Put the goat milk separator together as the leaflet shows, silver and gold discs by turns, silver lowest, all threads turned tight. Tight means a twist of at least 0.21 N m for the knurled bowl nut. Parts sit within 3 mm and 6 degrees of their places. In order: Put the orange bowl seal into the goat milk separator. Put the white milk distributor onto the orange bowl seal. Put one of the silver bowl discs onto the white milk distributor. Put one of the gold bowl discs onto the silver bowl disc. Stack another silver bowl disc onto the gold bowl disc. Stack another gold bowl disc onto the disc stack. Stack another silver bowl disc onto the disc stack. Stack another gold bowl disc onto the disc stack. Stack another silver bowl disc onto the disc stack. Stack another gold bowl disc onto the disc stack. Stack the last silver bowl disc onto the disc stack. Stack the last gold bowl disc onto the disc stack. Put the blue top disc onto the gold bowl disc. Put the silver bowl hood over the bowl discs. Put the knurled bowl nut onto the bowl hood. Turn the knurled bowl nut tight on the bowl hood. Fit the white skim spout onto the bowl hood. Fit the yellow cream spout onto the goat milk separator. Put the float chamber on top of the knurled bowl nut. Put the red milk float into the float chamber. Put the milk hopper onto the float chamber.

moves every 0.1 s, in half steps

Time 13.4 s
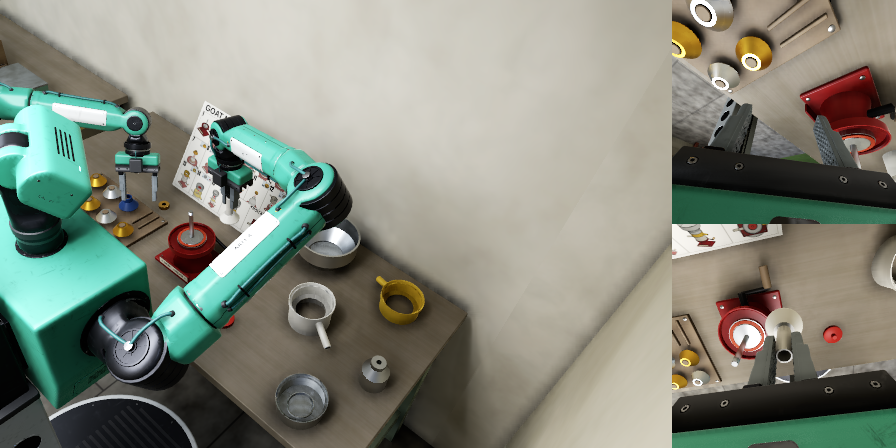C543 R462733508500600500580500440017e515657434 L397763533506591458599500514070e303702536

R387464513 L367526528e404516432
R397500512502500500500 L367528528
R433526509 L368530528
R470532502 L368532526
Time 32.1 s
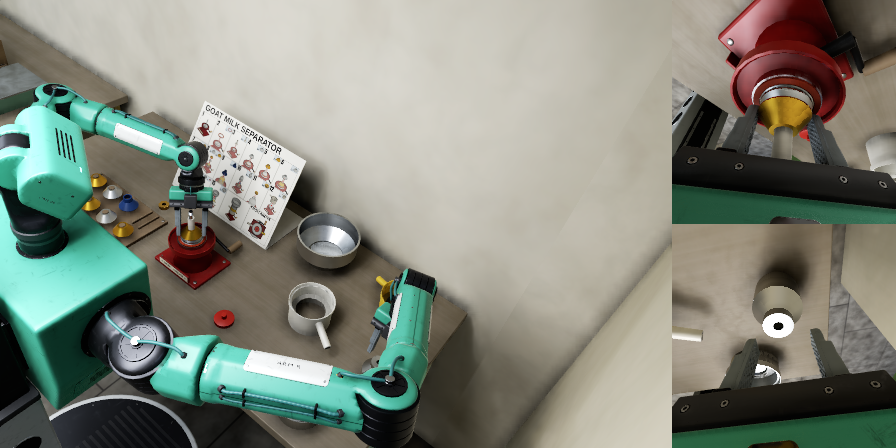C543 R570770426484597479580500440058e549694351 L441769509505591458599500513056e347707550

L498508500500500500512
hold
hold
hold
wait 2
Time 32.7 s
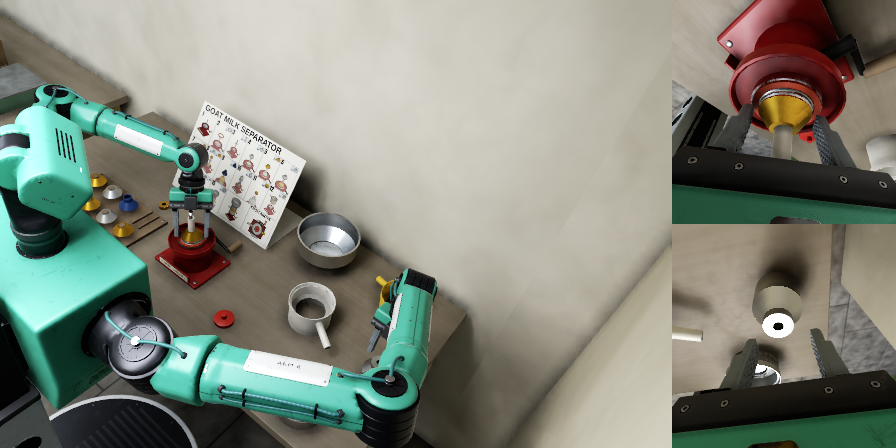C543 R570770426484597479580500440058e549694351 L441770509505591458599500513068e347708550

L495486509
L495470521
L493452537
L488438550
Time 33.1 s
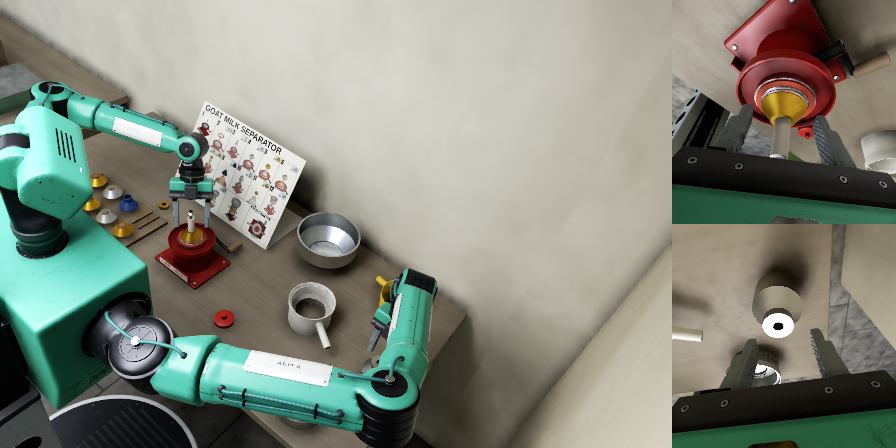C543 R570770426484597479580500440058e549694351 L440763515505591458599500513068e345706550

L476430560
L460434562500500500503
L430464548e434486489
L401500527e405500480
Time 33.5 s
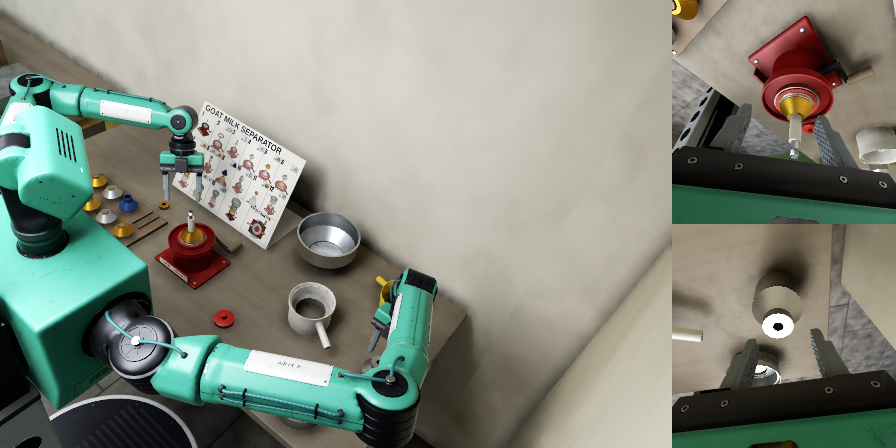C543 R570770426484597479580501440058e549694351 L429753526506591458599500514071e335701548

L383532503e391514472
L381552486e388520464
L383560473500500500500
L387562467
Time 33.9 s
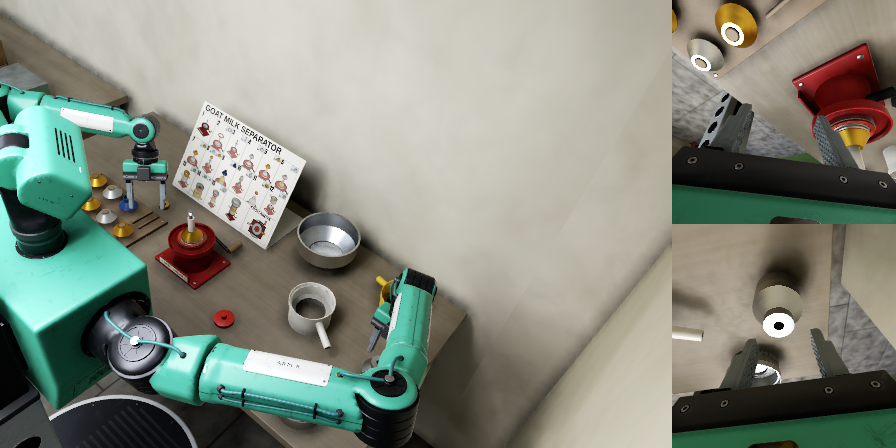C543 R569770426484597479580500440058e549694351 L404764523506591458599500514071e312705541

L388562460
L390562458
L396558459
L406550462
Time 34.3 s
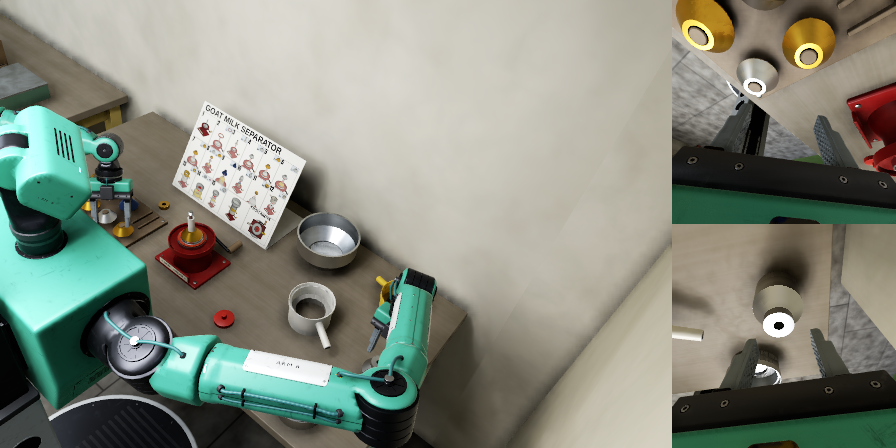C543 R569770426484597479580500440058e549694351 L382777515506591459599500514071e291708527

L432538471
L457526483
L481514492
hold
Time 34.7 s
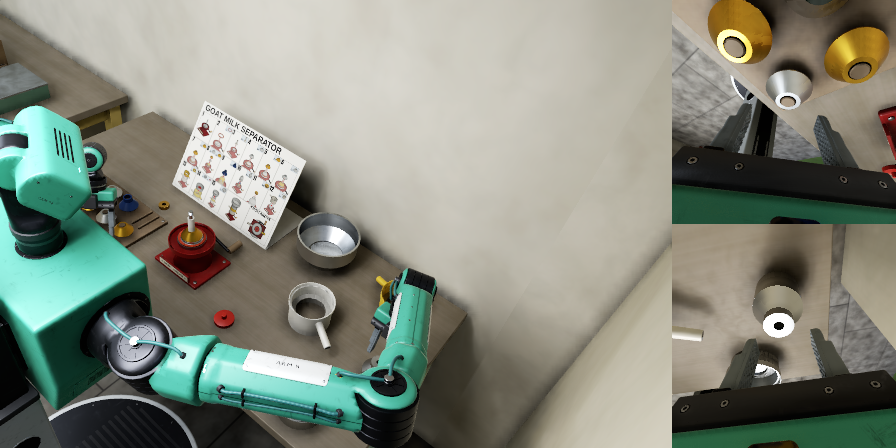C543 R569770426484597479580500440058e549694351 L374782512506591458599500514071e282708520

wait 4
L500498498
hold
hold
hold
L500510500
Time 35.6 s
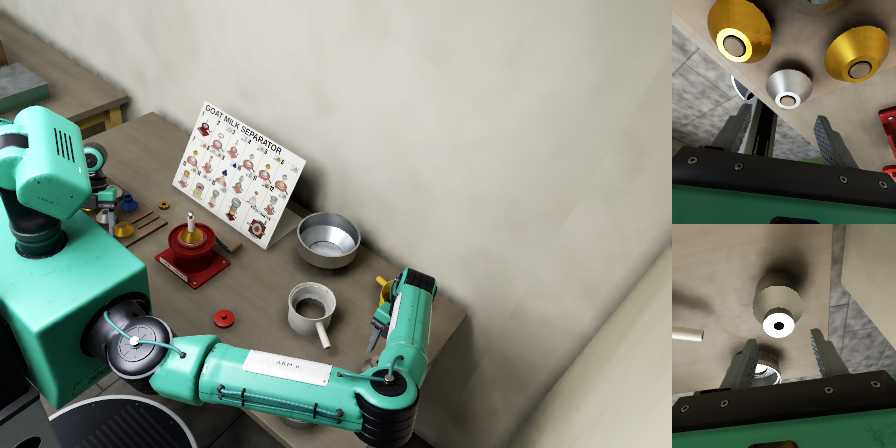C543 R569770426484597479580500440058e549694351 L374782512506591458599500514071e283708520

L502520500
L502532500
L500540500500500498500
L498534500
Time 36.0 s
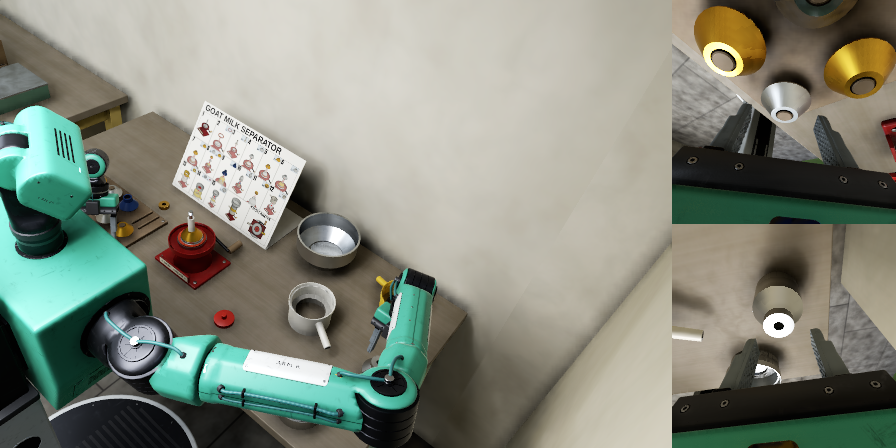C543 R569770426484597479580500440058e549694351 L375788512506591458599500514071e284709522

L498524498
L500512498500500500500
L500506498
hold
